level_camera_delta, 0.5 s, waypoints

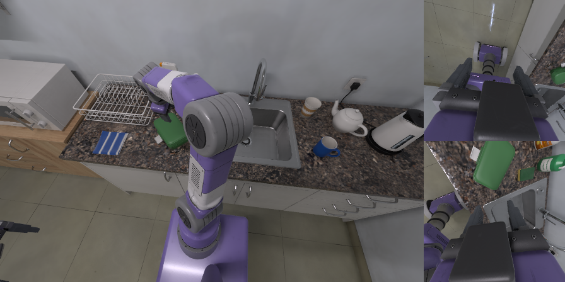R -172 527 473, 1 96 29, 25 -28 93, 56. L -456 473 -11, 0 100 0, 12 0 99, 94. Camera 841, 0 84 54, 100 0 0

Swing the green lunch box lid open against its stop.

R407619501564529503500 L500500500
